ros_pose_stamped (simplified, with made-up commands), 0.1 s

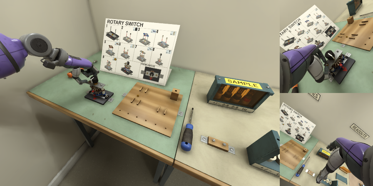R 415 -64 424, 0 0 -100, 100 0 0, 96, tips 15 -12 123, 21 106 124, 4 106 125, -13 107 122. L 481 429 68, 5 -2 -100, -92 39 -5, 7, tips 18 -32 106, 18 -63 108, 7 -44 74, -10 -41 66. Base. Head 25 42. Camera 181 35 394, 67 31 -67, 42 -91 0
right_pose: {position: {x: 0.4154, y: -0.0644, z: 0.4245}, orientation: {x: 0.707, y: 0.707, z: -0.001, w: 0.000}}
right_gripper: {position: 0.0960}
right_thumb: {thumb_x: 0.0149, thumb_y: -0.0120, thumb_z: 0.1231}
right_index: {index_x: 0.0211, index_y: 0.1056, index_z: 0.1242}
right_middle: {middle_x: 0.0039, middle_y: 0.1063, middle_z: 0.1253}
right_ring: {ring_x: -0.0126, ring_y: 0.1067, ring_z: 0.1216}
left_pose: {position: {x: 0.4811, y: 0.4291, z: 0.0678}, orientation: {x: -0.551, y: 0.834, z: -0.019, w: 0.015}}
left_gripper: {position: 0.0068}
left_thumb: {thumb_x: 0.0177, thumb_y: -0.0315, thumb_z: 0.1060}
left_index: {index_x: 0.0178, index_y: -0.0629, index_z: 0.1075}
left_middle: {middle_x: 0.0066, middle_y: -0.0436, middle_z: 0.0740}
left_ring: {ring_x: -0.0097, ring_y: -0.0405, ring_z: 0.0658}
base: {forward: 0.0000, left: 0.0000, turn_left: 0.000}
head: {pan: 0.436, tilt: 0.734}

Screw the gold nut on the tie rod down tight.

right_pose: {position: {x: 0.4153, y: -0.0644, z: 0.4245}, orientation: {x: 0.707, y: 0.707, z: -0.001, w: 0.000}}
left_pose: {position: {x: 0.4815, y: 0.4285, z: 0.0674}, orientation: {x: -0.678, y: 0.735, z: -0.018, w: 0.017}}
left_gripper: {position: 0.0071}
left_thumb: {thumb_x: 0.0178, thumb_y: -0.0312, thumb_z: 0.1061}
left_index: {index_x: 0.0176, index_y: -0.0631, index_z: 0.1076}
left_middle: {middle_x: 0.0066, middle_y: -0.0436, middle_z: 0.0734}
left_ring: {ring_x: -0.0096, ring_y: -0.0405, ring_z: 0.0663}
base: {forward: 0.0000, left: -0.0002, turn_left: 0.000}
